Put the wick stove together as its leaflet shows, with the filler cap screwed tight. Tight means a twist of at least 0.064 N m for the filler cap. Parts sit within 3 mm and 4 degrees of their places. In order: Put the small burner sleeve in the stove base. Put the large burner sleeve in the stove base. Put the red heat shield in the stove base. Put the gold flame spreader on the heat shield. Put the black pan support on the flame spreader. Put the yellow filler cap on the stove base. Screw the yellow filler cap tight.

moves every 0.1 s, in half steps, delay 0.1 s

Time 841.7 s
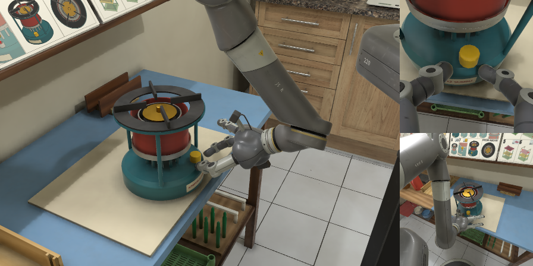C533 R503657458421552532536497593034t500469676i530625657m500526677r470625657e505537436

R484500527e499492494
R469498507e494486479
R455500510e496486478
R456500516
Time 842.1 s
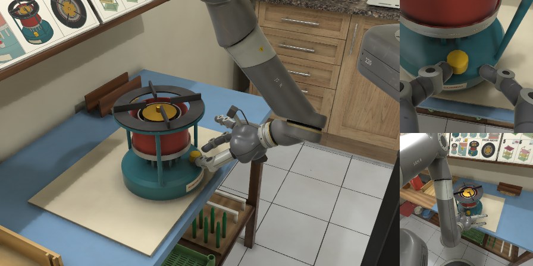C533 R499657461421552531535498594036t500469675i530625657m500528678r470625657e505535434

R475498506
R499498488
R510498483500498500500t500504500
R505500492500492500500
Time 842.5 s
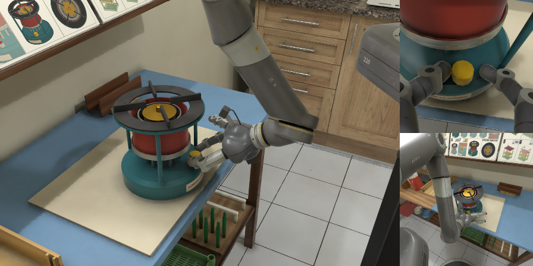C533 R497656460420552531535497594036t500469676i530625657m500528678r470625657e504534433

R500502500500490500500t500501500
R500500502500492500500
Rt500499500
hold
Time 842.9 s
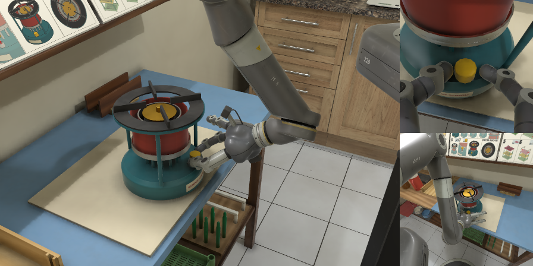C533 R497656460419552527530497595035t500470676i530625657m500528678r470625657e504535433

hold
Rt500505500m500496500
Rt500506500m500495500
Rm500495500
Rt500501500m500495500
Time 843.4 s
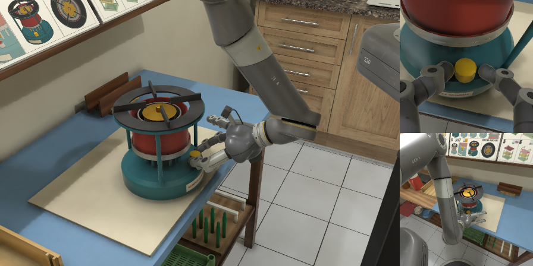C533 R497656460419552527530497595029t500473676i530625657m500525678r470625657e504535433

Rm500495500
Rt500505498i500499501m500495498r500499501
Rt500511496i500495504m500488495r500494505
Rt500516494i500493506m500481492r500493506
Rt500516495i500493506m500480492r500493506
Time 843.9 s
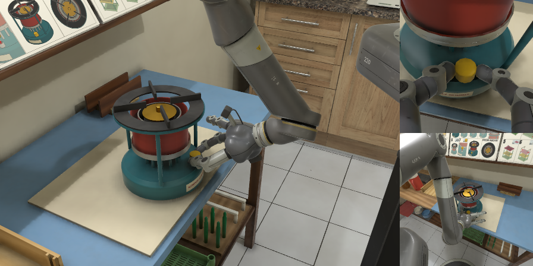C533 R497656460419552527530497595024t500474676i530621660m500522677r470620661e504535433

Ri500492506r500492506
Ri500492506r500492506
R500500500500506502500i500492506m500480492r500492506
R498500498500514502500i500492505r500492505e499496494
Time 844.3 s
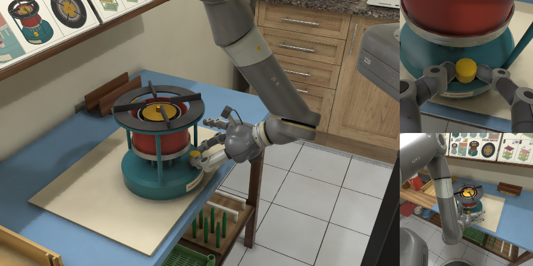C533 R497656460419552528532497595024t500475676i530612667m500522677r470612668e505535433

R498498498500522500500i500492505r500492505
R496498496500530500500
R496500496500532500500i500493504m500479492r500494503
R496500496500530500500
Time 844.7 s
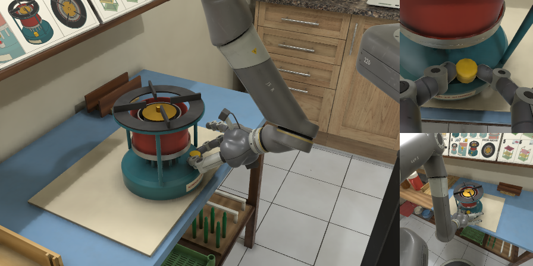C533 R497656459426552544550498587023t500476675i530604672m500523678r470603672e504532431

R498498498500524500500t500513496m500478491r500496502
R498500500500516500500t500512496i500497501r500495502
R498500502500510500500
Ri500498501m500477490r500496502
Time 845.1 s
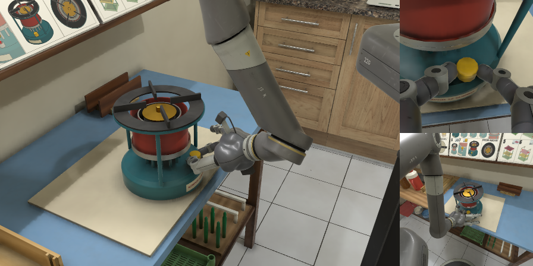C533 R497656458432552553560497580023t500477675i530598675m500523678r470597675e504531429

Ri500497501r500497501
hold
R500500500500500500500
hold
hold
hold
R500500500
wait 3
Rt500511497i500499500m500478491
Rt500505498m500489496
Rt500499500i500501500m500501500
Rt500498500i500501500m500502500
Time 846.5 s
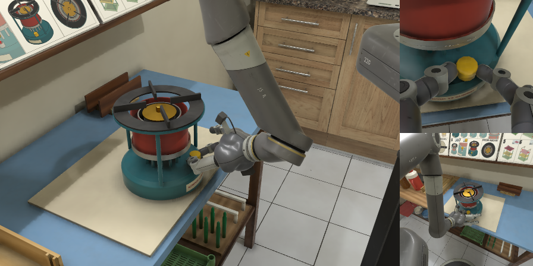C533 R497656458433552553560497580026t500475675i530596676m500525678r470594676e504531429

Rt500497500m500503500
Rt500496500m500503500
Rt500493500i500509495m500506500r500510495
Ri500517491m500505500r500517491
Ri500520488m500503500r500517491
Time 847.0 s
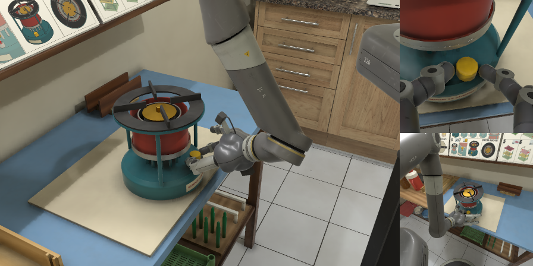C533 R497656458433552553560497580037t500470675i530603672m500530678r470602672e504531429

Rt500498501i500518488r500516490
Ri500513490r500514490
R504496496i500509493r500512491
R511492491i500505496
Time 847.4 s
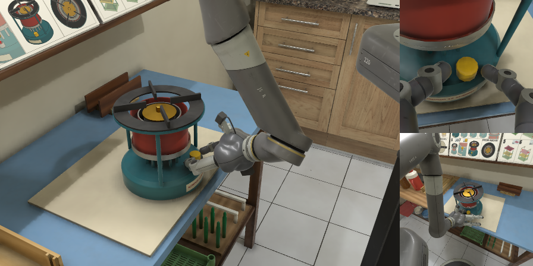C533 R497656458433552553560497580040t500467676i530622659m500530678r470621660e504530429

R516488483498500498500
R516484475494500495500i500501499r500501499
R519482462493500491500
R525486448489500489500r500502498
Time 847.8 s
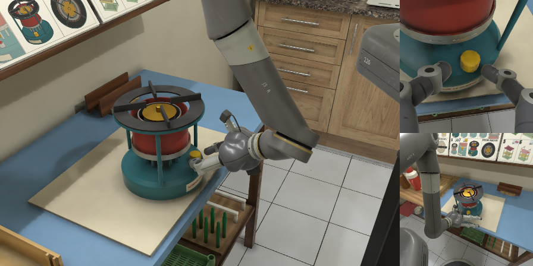C533 R501653452435556551560498580040t500467676i530624658m500530678r470623659e504526427

R525488448489502489500
R522490458491500491500i500502498
R512494473494500495500r500503497
R505500490496500498500
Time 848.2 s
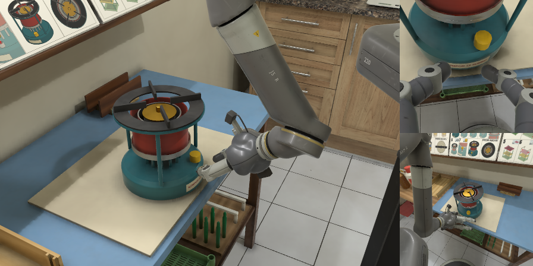C533 R506651442439563547561500579040t500467676i530623659m500530678r470623659e504520424

hold
R500500502500500500500
hold
hold
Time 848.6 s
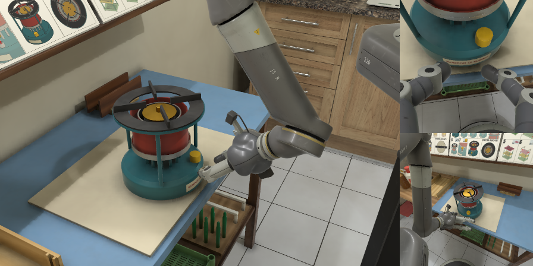C533 R506651442439564547561500579040t500467676i530623659m500530678r470623659e504520425

hold
hold
hold
hold
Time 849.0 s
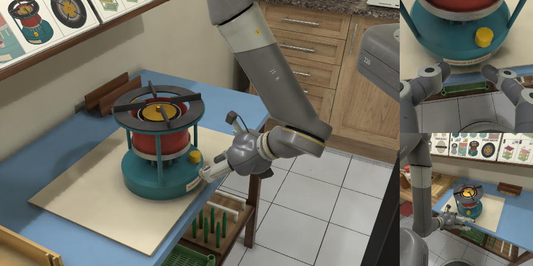C533 R506651442439564547561500579040t500467676i530623659m500530678r470623659e504520425

hold
hold
hold
hold
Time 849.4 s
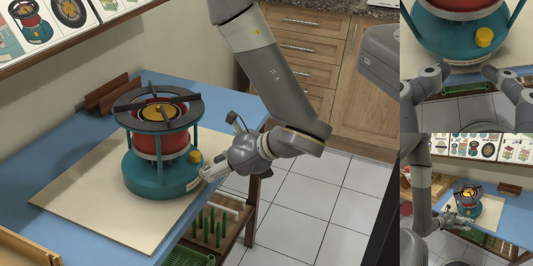C533 R506651442439564547561500579040t500467676i530623659m500530678r470623659e504520425

done
